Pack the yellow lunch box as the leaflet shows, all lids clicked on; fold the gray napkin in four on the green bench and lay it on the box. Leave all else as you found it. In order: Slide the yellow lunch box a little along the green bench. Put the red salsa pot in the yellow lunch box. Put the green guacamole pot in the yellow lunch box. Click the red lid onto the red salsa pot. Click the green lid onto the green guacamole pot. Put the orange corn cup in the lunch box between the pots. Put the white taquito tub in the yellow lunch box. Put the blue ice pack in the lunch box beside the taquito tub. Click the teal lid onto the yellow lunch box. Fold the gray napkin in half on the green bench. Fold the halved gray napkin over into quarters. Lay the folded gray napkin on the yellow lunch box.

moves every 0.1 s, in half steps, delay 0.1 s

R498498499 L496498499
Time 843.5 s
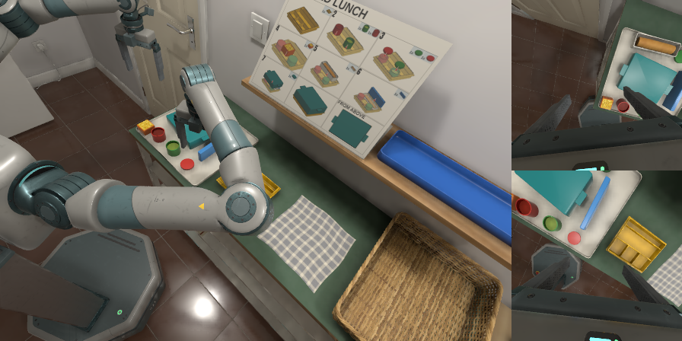C553 R475661385500600500595500468128e507613309 L407656477500600500595500468128e325602457

hold
L494498500 B500499499
L489498501 B500498498
L487498502 B500497498
L482498505500498500500 B500496497
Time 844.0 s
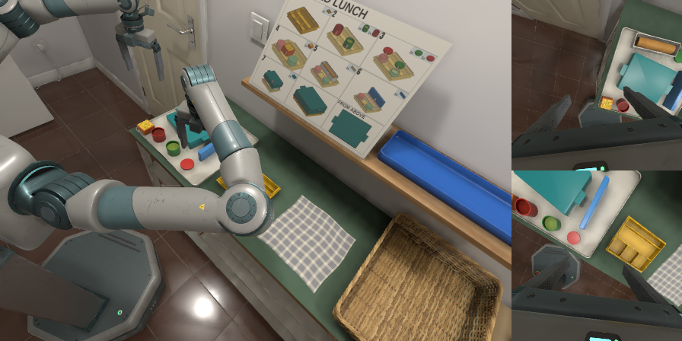C553 R476661385500600500595500467128e508613309 L408656477500600500595500467128e326602458

L477498508 B499496496
L473498509 B499495496
L468498510500496500500 B499494495
L463498512 B500493494
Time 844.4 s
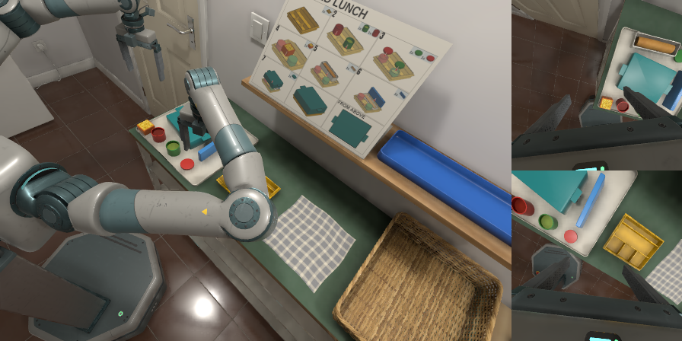C553 R478661383500600500594500466128e509613306 L408656477500600500595500467128e326603458

R499498498 L463498514500496500500 B500492493
L456498517500496500500 B499491493
L454498516500496500500 B499490492
L449496519500496500500 B499490491
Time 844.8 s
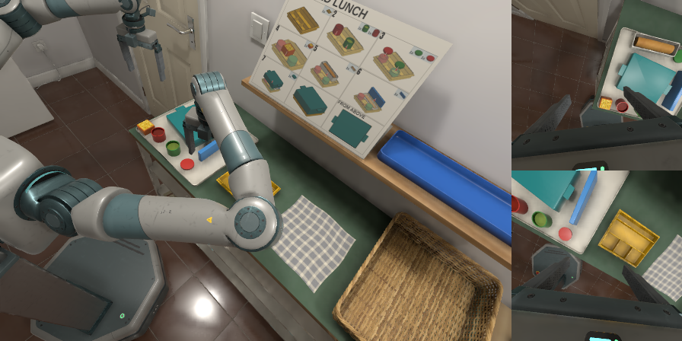C553 R483661378500600500593500464128e512613302 L409656477500600500595500467128e326603459

L446498520500496500500e456498510 B499489491
L442500523500494500500 B499489491
L440498522500494500500 B499488490
L435498525500494500500 B499487489
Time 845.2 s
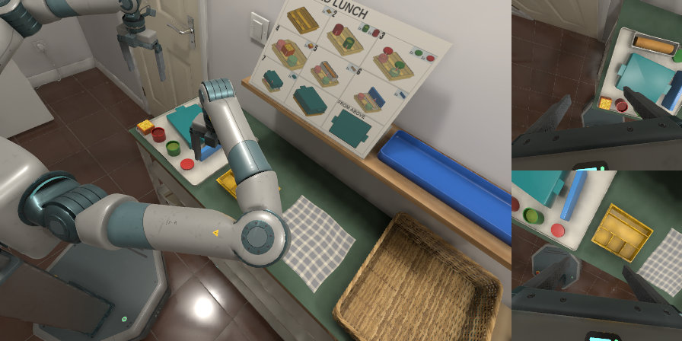C553 R488661372500600500592500462128e515613295 L409656476500600500595500467128e326603459

L433498525500494500500 B499486489
L430498526500494500500 B498486488
L428498527500494500500 B498486487
L423498530500492500500 B499485487
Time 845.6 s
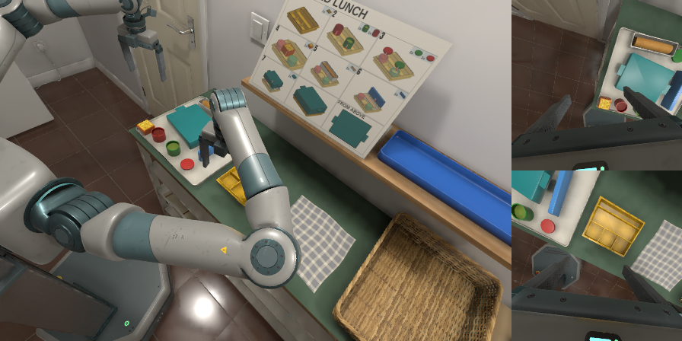C553 R494661366500600500591500459128e520613287 L410656476500600500594500467128e327603460

L423498530e436502507 B499485487
L422500532500492500500 B498484487
L418498531500492500500 B498484487
L417496530500492500500 B499483486
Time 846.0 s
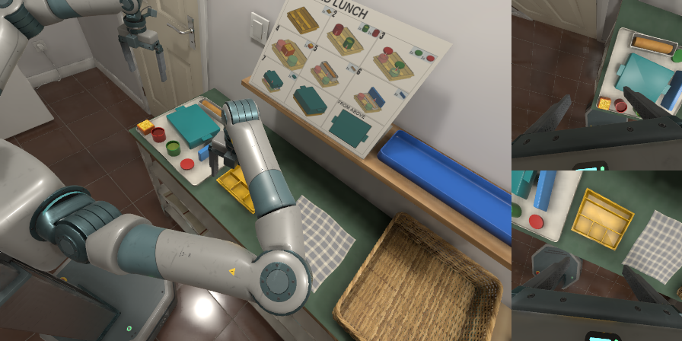C553 R503661356500600500589500455128e524613277 L410656476500600500594500467128e327604459

L415498534500492500500 B499483486
L415500534500492500500 B498483486
L414498534500492500500 B498483486
L412498533500492500500e431506501 B498483485
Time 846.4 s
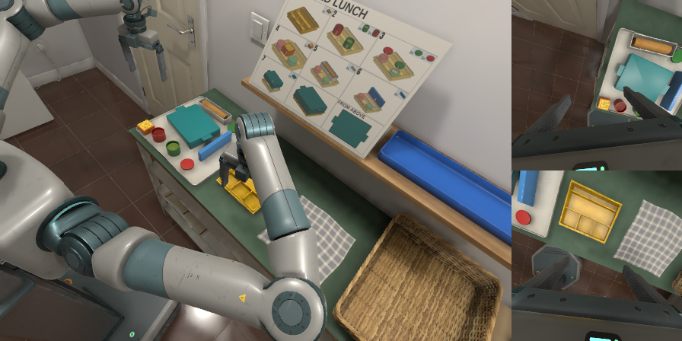C553 R511661346500600500587500451128e528613266 L410656476500600500594500467128e328605458

L411498535500492500500e432504499 B498483485
L411500535499492502500 B498483485
L411498535499492502500 B499482486
L413498536500492500500 B499482486
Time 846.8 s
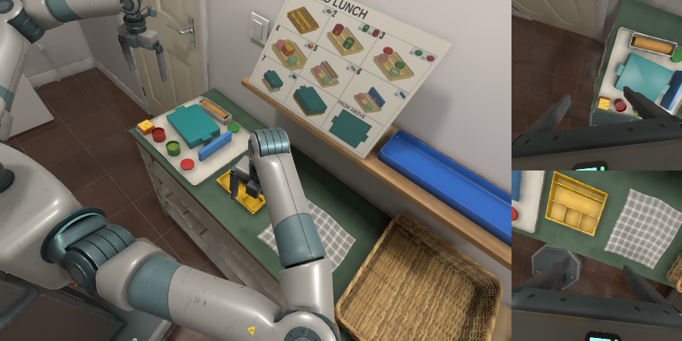C553 R517661336500600500585500448128e532613255 L410656476500600500594500467128e329606456

L414498534500492500500 B499483486
L414498534500492500500 B498483485
L412498533500492500500 B498483485
L416498532500492500500e438506493 B498483486
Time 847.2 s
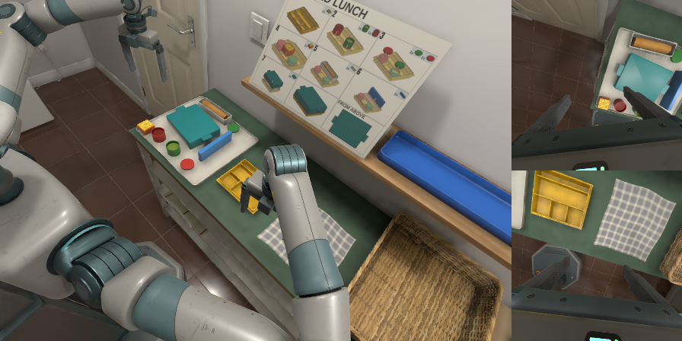C553 R525661324500600500583500444128e536613244 L410656476500600500594500467128e330608453

L418498533500492500500e441508494 B499484487
L420500533e444508492 B499484487
L420500533500494500500 B498485486
L420500531500492500500 B498485487
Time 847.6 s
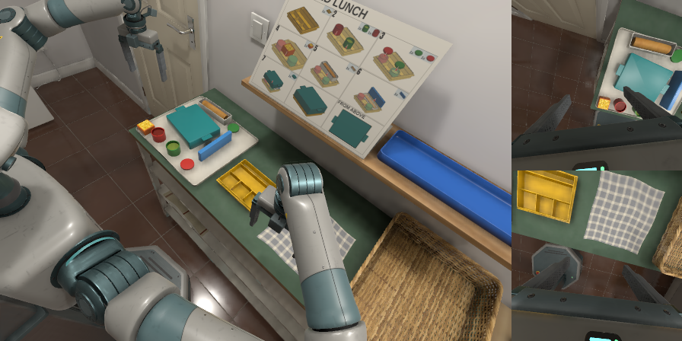C553 R530661315500600500581500441128e539613233 L410656476500600500594500467128e331610450

L423496528502492501500 B499485488
L425498529502492501500 B499485488
L430500528 B499486488
L432498526499494502500 B499487489
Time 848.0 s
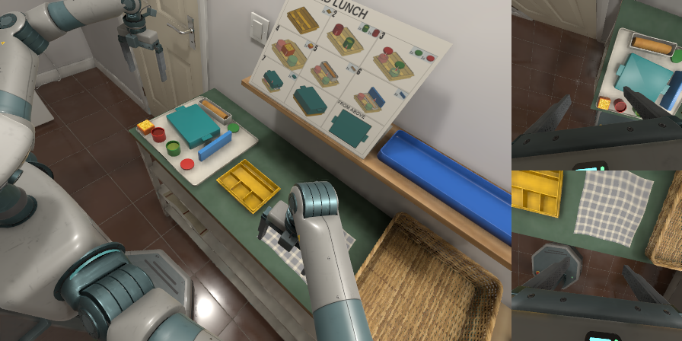C553 R536661304500600500578500437128e541613223 L410656476500600500594500467128e333612447

L435498525500494500500 B499488490
L437498524500494500500 B498488490
L442500523500494500500e465504492 B499489490
L444498522 B499489491
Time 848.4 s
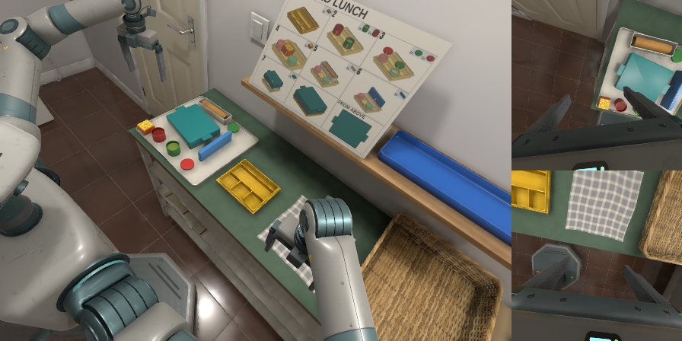C553 R540661296500600500576500435128e542613214 L410656476500600500594500467128e335614444

L448498521500496500500 B499490492
L453500520500496500500 B499491492
L456498517500496500500 B499492493
L460498516500496500500 B499493494
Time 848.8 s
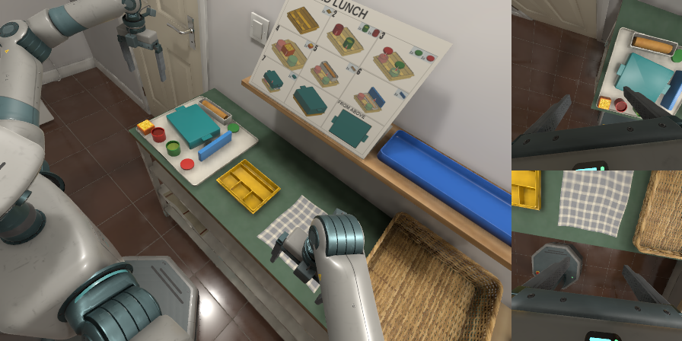C553 R543661289500600500574500433128e543613207 L409656476500600500594500467128e336615441

L463498512 B500493495
L468498512502496501500 B500494495
L472498511 B500495495
L477498508 B499496496
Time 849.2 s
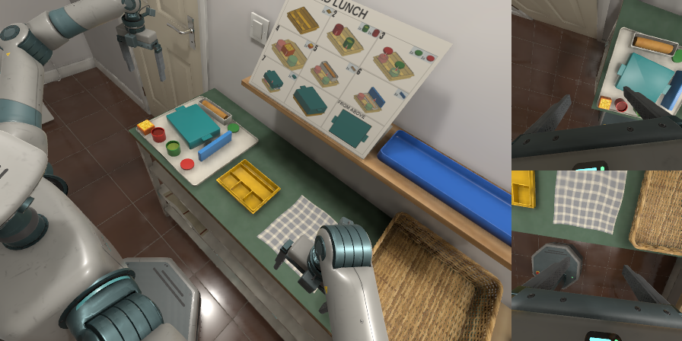C553 R545661285500600500573500432128e544613202 L409656476500600500595500467128e337616439

L479498507500498500500 B500497497
L484498504 B500498498
L489500503 B500498499
hold
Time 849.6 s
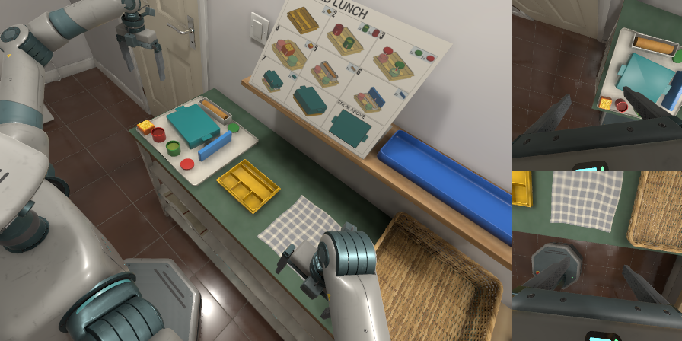C553 R546661283500600500573500431128e544613200 L409656476500600500595500468128e338617438

L496498499
hold
hold
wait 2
L507468490500502500460
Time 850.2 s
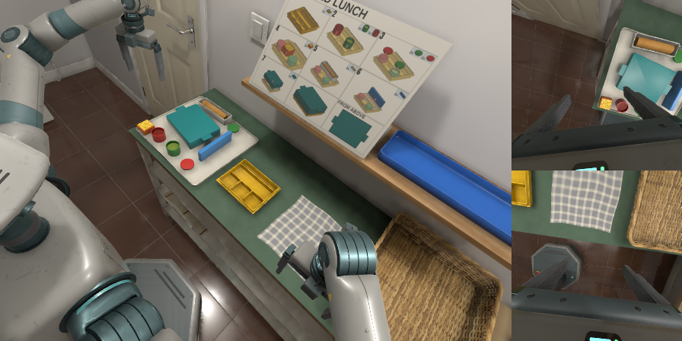C553 R546661282500600500573500431128e544613200 L408656476500600500595500468128e338617438

L519442476500502500460e522458496
L548442449500506500460e534452497
L572462423500508500460e540456499
L591482405500510500460e549468503
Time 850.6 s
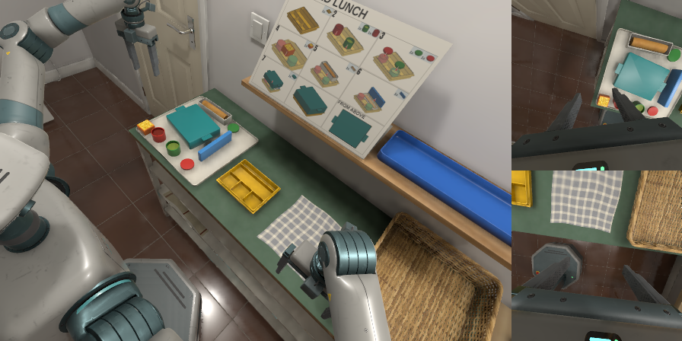C553 R546661283500600500573500431128e544613200 L411650474500600500594500467074e340612437

L600492397500512500483e559472506
L601496394500512500500e565474506
L601498392500512500500e571474506
L601500392498512499500e576476505
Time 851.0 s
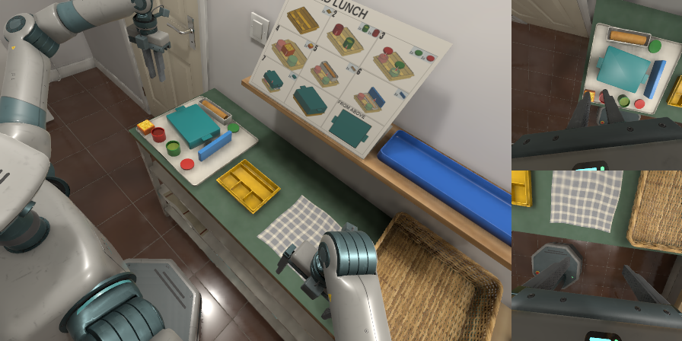C553 R546661282500600500573500431128e544613200 L426648458500600501592501461030e348607438

L603500394498512499500e584474503
L603500394498512499500e589474500
L603500394498512499500e595472496
L601498392499512498500e600472493
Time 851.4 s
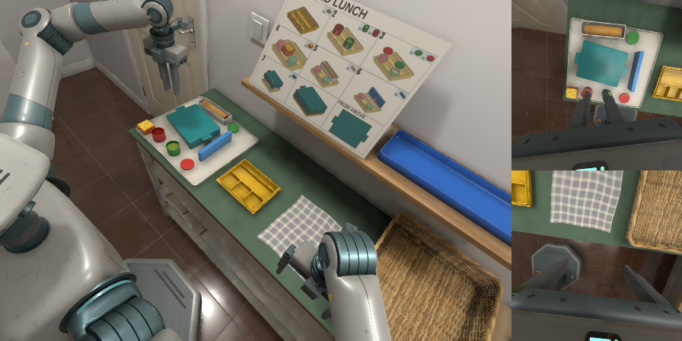C553 R546661282500600500573500431128e544613200 L443648442499600501589501455030e361603438

L601498392499512498500e603472488
L601498394499512498500e609472483
L601498394500512500500
L601498394500512500500
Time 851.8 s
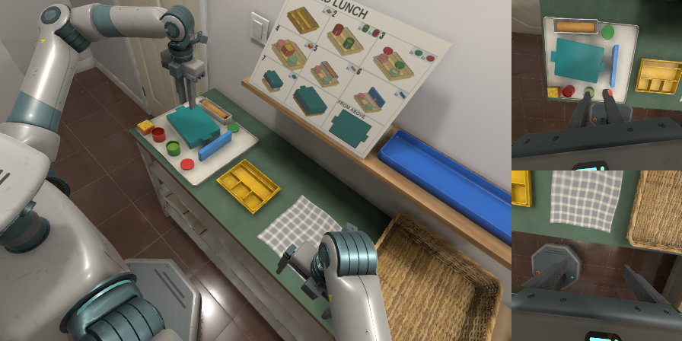C553 R546661282500600500573500431128e544613200 L459648425500600500586500449030e377598436

L601500394498512499500
L601504394499512498500
L600512397499512498500e615488460
L591538405501512498500e608502464
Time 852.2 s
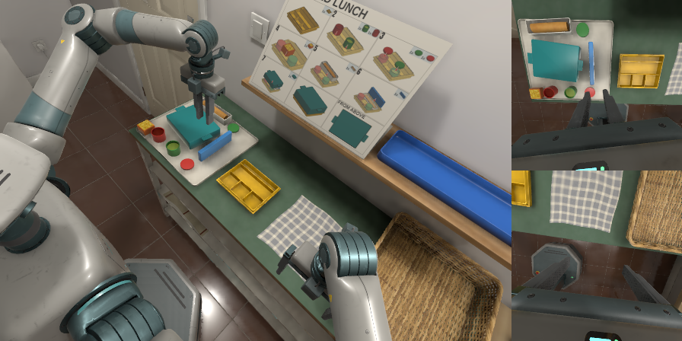C553 R546661282500600500573500431128e544613200 L476648408499600500583501444030e395594432

L579566419501512498500e596518471
L556600441501512498500e573548492
L534622462498512499500e553576511
L514636481498512499500e533586522
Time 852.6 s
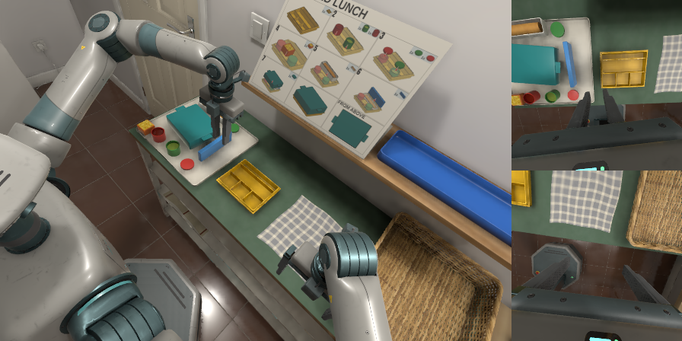C553 R546661282500600500573500431128e544613200 L489657394499600501579501438030e411596427

L505638491499512498500
L499628496501512498500
L497612497501510498500
L496584499
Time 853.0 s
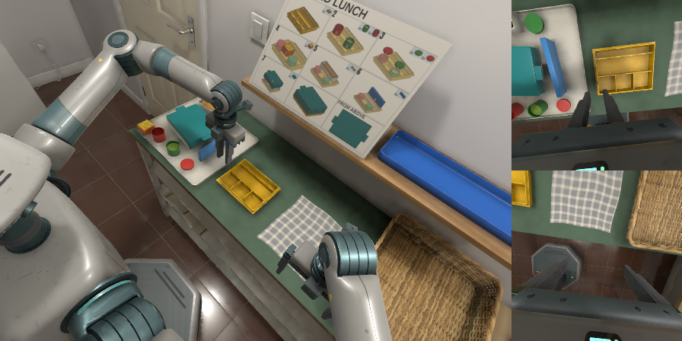C553 R546661282500600500573500431128e544613200 L492679392500600500575500433030e416609430

L498560501
L496534501
hold
hold
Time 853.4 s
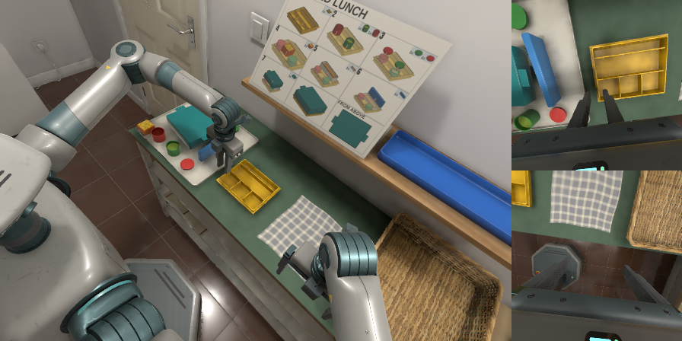C553 R546661282500600500573500431128e544613200 L492690392500600500573500431030e417616432

L498500499
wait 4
L496496501
hold
hold
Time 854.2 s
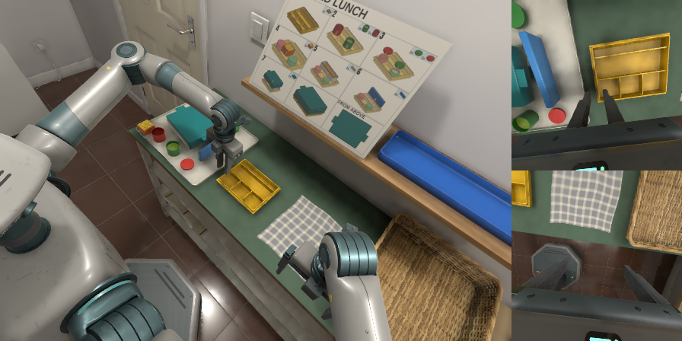C553 R546661282500600500573500431128e544613200 L491691392500600500573500431030e417616432

L496528499
L496556499498500499500
L496568499e509538505
L498558499
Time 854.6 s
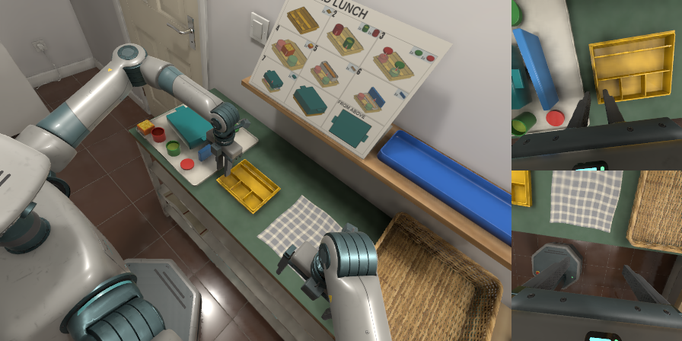C553 R546661282500600500573500431128e544613200 L491696392500600500573500431030e417618432

L498536499500500500500
hold
hold
hold
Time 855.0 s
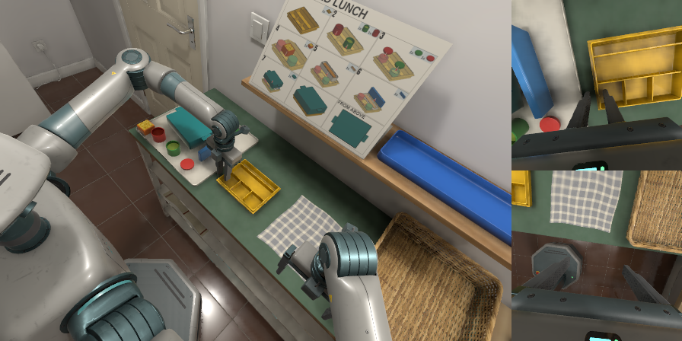C553 R546661282500600500573500431128e544613200 L491702392500600500573500431030e417622433

hold
hold
L498500499500500500476
hold
hold
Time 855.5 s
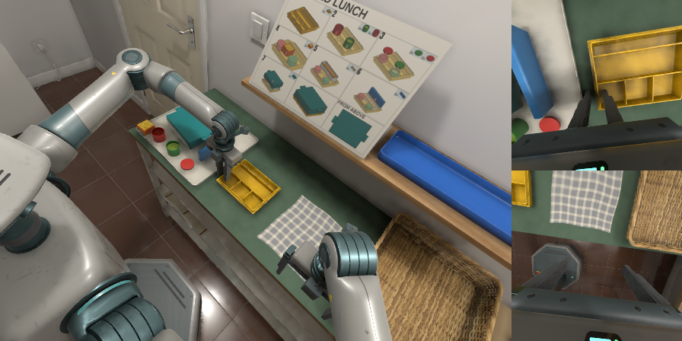C553 R546661282500600500573500431128e544613200 L491702392500600500573500431028e418622433

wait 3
L497496497
L493494494
L484492483
L471490471
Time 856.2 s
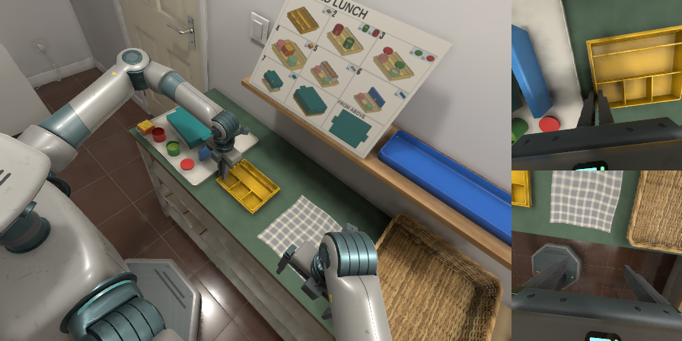C553 R546661282500600500573500431128e544613200 L491702391500600500573500431008e418622433

L461492462
L458494459
L463500462
L471504469
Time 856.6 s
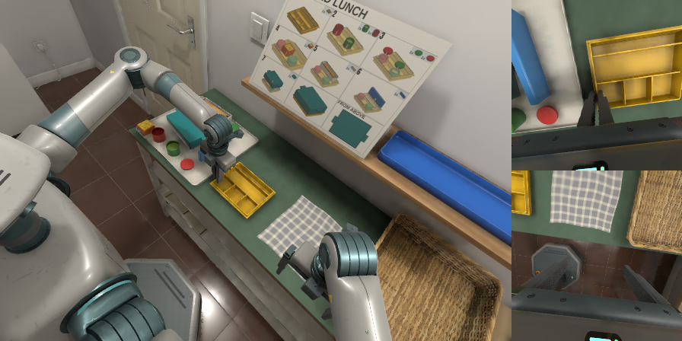C553 R546661282500600500573500431128e544613200 L485701386500600500573500431008e417621433

L481506480
hold
hold
hold
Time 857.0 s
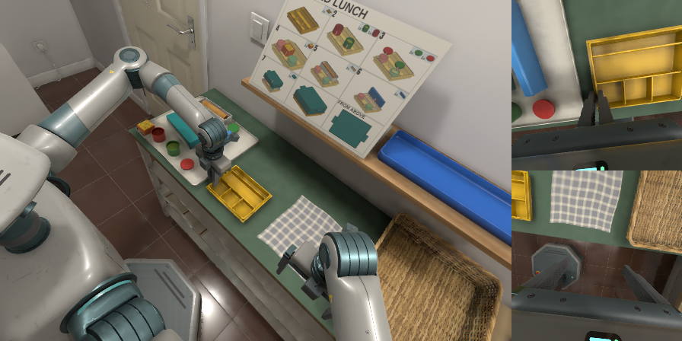C553 R546661282500600500573500431128e544613200 L483702383500600500573500431008e416621433

hold
L496500499500500500518
hold
hold
hold
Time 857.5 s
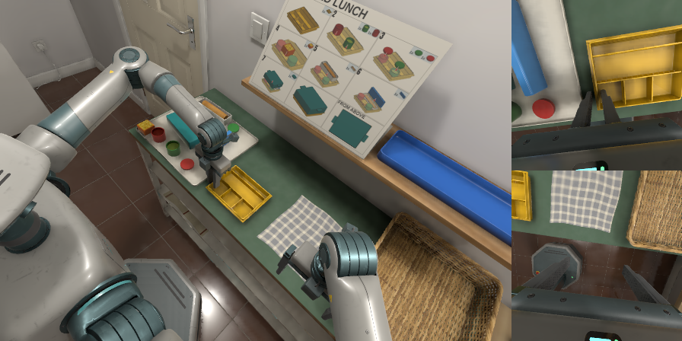C553 R546661282500600500573500431128e544613200 L483702383500600500573500432026e416621434

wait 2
L498490499
L498462499
L495428503500504500500e489456495
L487406511500516500500
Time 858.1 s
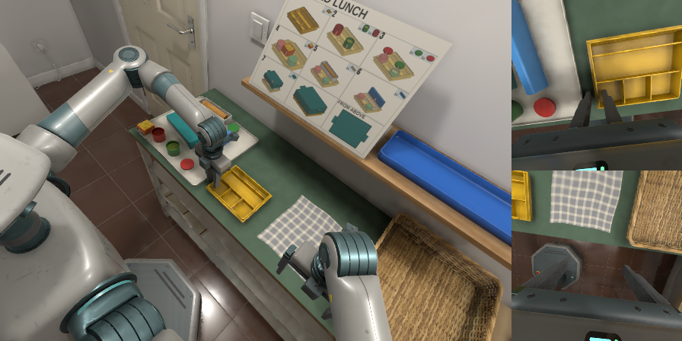C553 R546661282500600500573500431128e544613200 L483700382500600500573500431026e416621433

L474402520500530500500
L454418537500540500500
L435440552498546499500
L424466564498548499500
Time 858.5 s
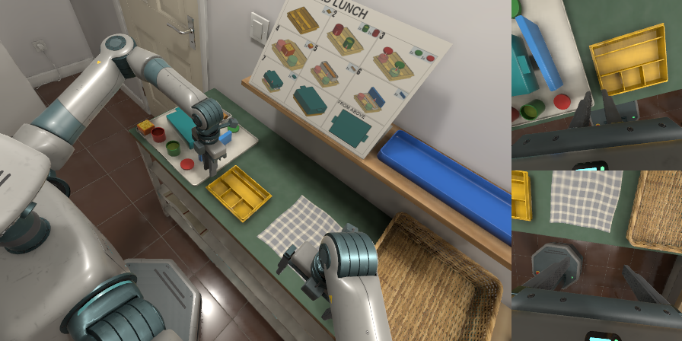C553 R546661282500600500573500431128e544613200 L478685386500600500561500421026e410613434

L416484570500548500500
L415494572500548500500e396516531
L413498571502548501500
L413498571500548500500
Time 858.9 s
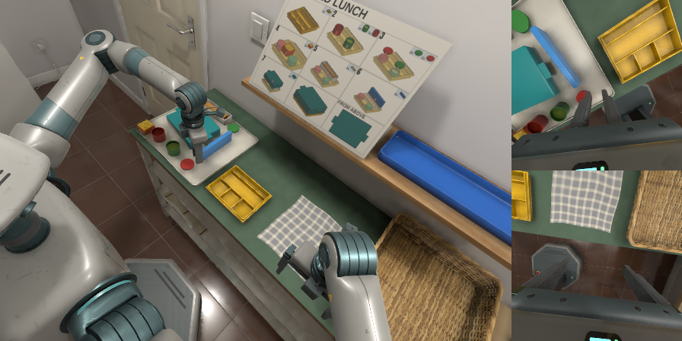C553 R546661282500600500573500431128e544613200 L466683397500600499538499408026e394614440

L413498573500550500500
L413500573500550500500
L411500572502550501500
L413500573502548501500
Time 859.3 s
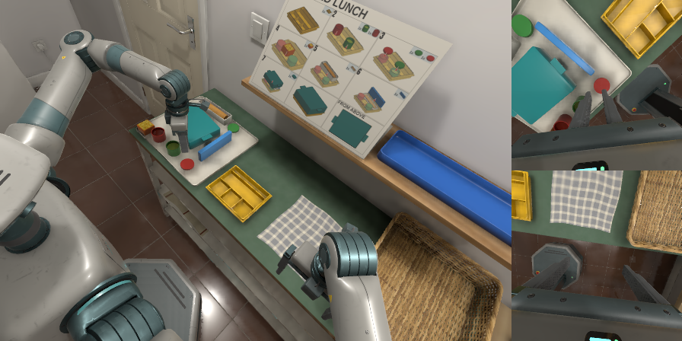C553 R546661282500600500573500431128e544613200 L453683409501600499512499401026e376618443

L413498573502548501500e394520499
L413498573502548501500
L413500573502548501500
L413500571500548500500
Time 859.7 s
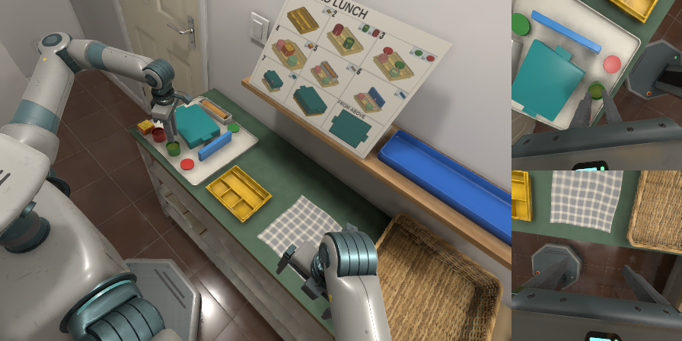C553 R546661282500600500573500431128e544613200 L439683420501600500485500401026e359622443

L416502570500548500500
L419506566499546502500
L427510560502540501500
L444514544502528501500
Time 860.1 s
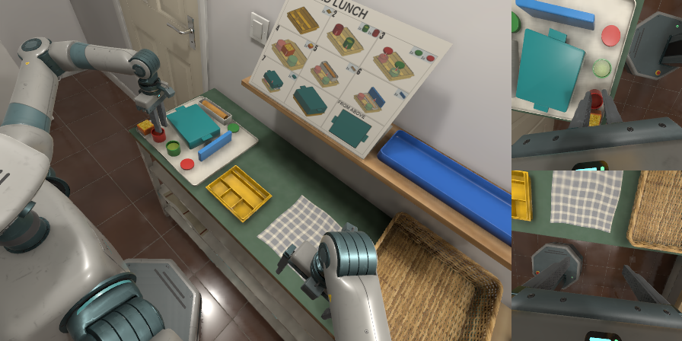C553 R546661282500600500573500431128e544613200 L426683432501600499461499408026e344626441

L462514531
L479510515
L490506507
hold
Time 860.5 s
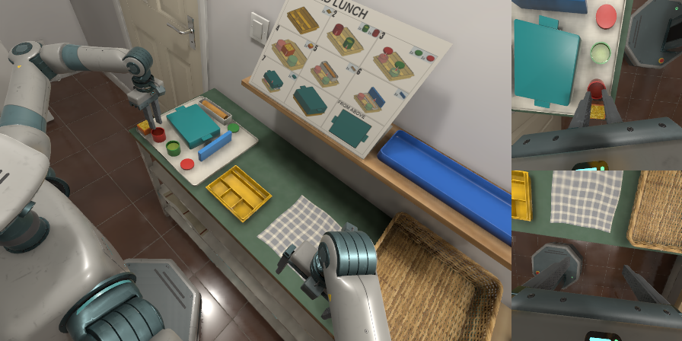C553 R546661282500600500573500431128e544613200 L420685437501600500452500412026e336629439

hold
hold
hold
L501526498500498500540e504502501
L501552496499498502540
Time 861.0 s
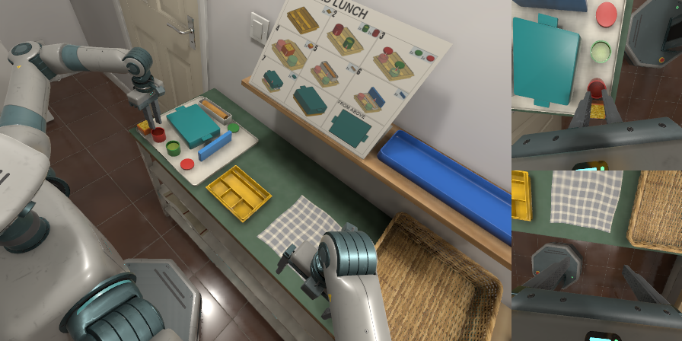C553 R546661282500600500573500431128e544613200 L420686437500600500452500412026e336630439

L499564496499498502540
L499556498500500500515
L498534499
hold
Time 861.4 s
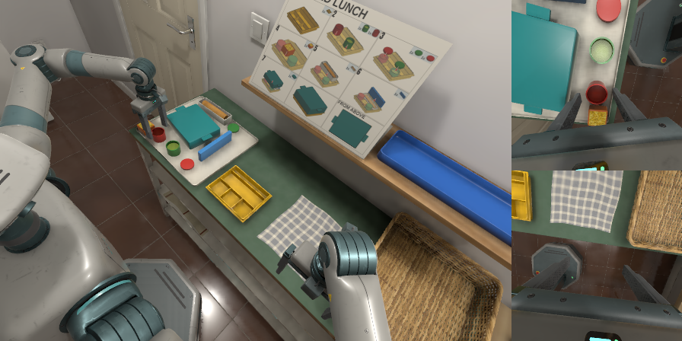C553 R546661283500600500573500431128e544613200 L420695437500600500453499412076e336632440

hold
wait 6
L501500498
hold
hold
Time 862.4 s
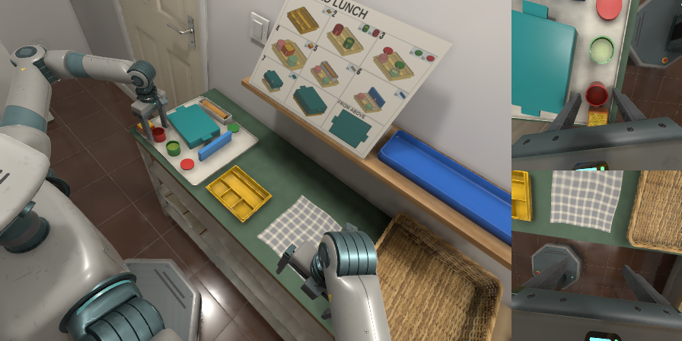C553 R546661282500600500573500431128e544613200 L420696437500600500453500412076e335633440

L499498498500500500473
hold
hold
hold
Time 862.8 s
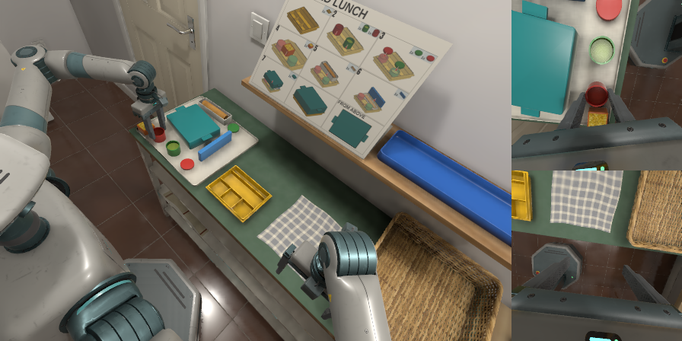C553 R546661282500600500573500431128e544613200 L420696436500600500453500412053e336633440

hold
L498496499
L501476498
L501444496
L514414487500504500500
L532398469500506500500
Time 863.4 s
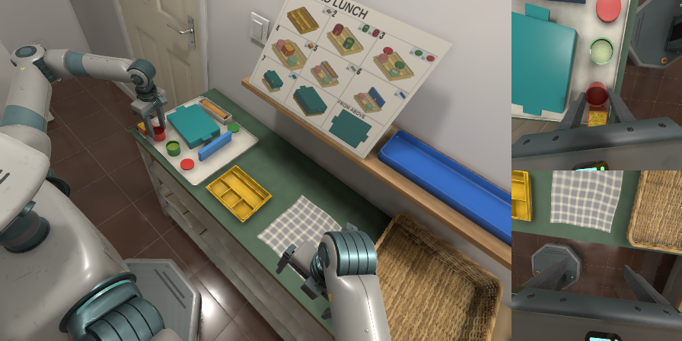C553 R546661283500600500573500431128e544613200 L421694436500600500453500412053e336632440

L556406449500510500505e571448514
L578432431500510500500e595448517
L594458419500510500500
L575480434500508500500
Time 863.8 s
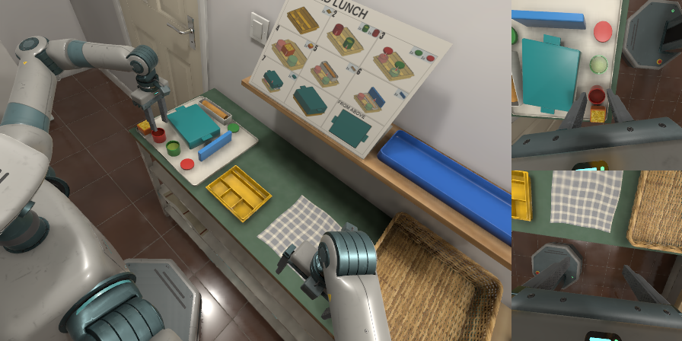C553 R546661282500600500573500431128e544613200 L428679430500600500449500414049e345624441

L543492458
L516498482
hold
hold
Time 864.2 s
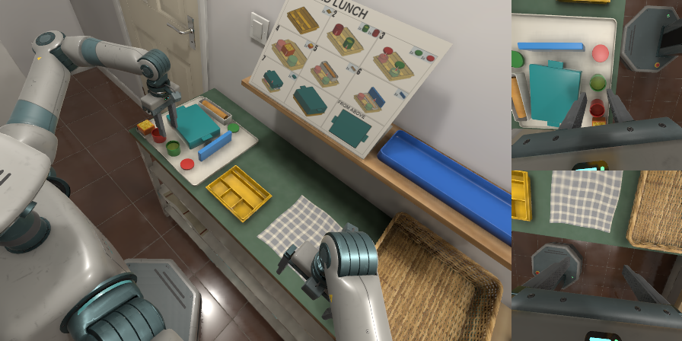C553 R546661282500600500573500431128e544613200 L437677422500600500446500416049e356621443

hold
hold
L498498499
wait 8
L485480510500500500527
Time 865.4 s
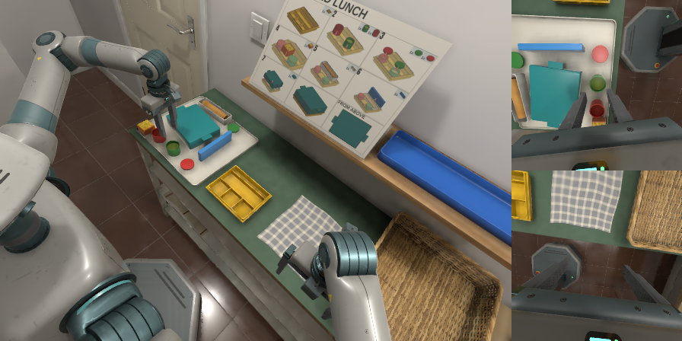C553 R546661282500600500573500431128e544613200 L438677422500600500446500416049e356621443

L469464522
L444464544
L425482560
L420514562
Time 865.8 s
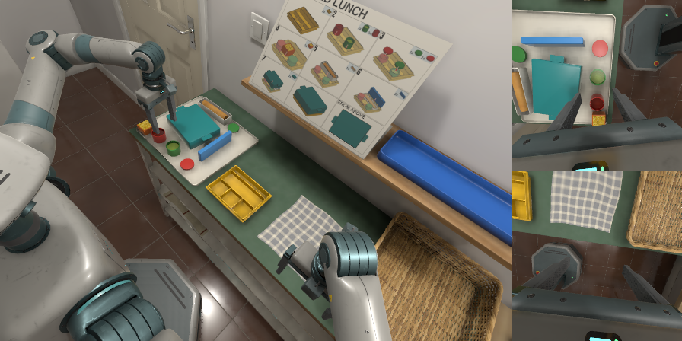C553 R546661282500600500573500431128e544613200 L433673426500600500446500416076e352620442

L428542556
L449558542
L468562526
L484552512e480518496
